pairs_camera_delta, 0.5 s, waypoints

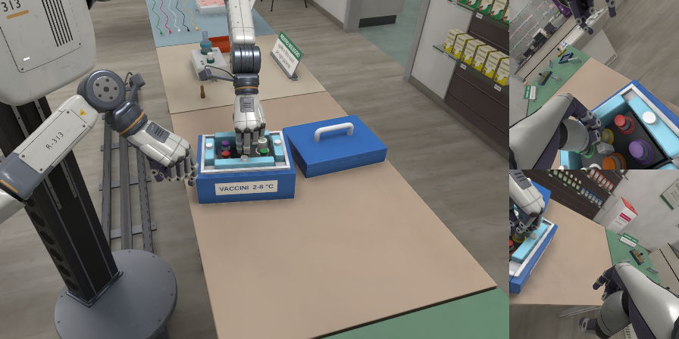R -163 18 806, 0 77 64, 98 12 -14, 34, tips 15 13 124, 15 80 126, 7 44 74, -10 40 66, -22 39 59. L -29 -55 1018, 1 77 63, -7 -63 77, 0, tips 15 -42 125, 24 -50 126, 6 -50 125, -10 -41 59, -22 -40 54. Base. Camera 728, -1 -77 -64

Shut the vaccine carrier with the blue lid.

R: position x=+1 y=+1 z=+0 rotation rx=+0.0 ry=+0.0 rz=+0.1 grip=+1 thumb thumb_x=+0 thumb_y=-1 thumb_z=+0 index index_x=+0 index_y=+0 index_z=+0 middle middle_x=+0 middle_y=+0 middle_z=+0 ring ring_x=+0 ring_y=+0 ring_z=+0 little little_x=+0 little_y=+0 little_z=+0 | L: position x=+14 y=-10 z=-6 rotation rx=+0.0 ry=-0.1 rz=+0.0 thumb thumb_x=+1 thumb_y=-12 thumb_z=-4 index index_x=-2 index_y=+6 index_z=-2 middle middle_x=-1 middle_y=+5 middle_z=-2 ring ring_x=+0 ring_y=+0 ring_z=-1 little little_x=+1 little_y=+0 little_z=+0 | base forward=+0 left=+0 turn_left=+0.0
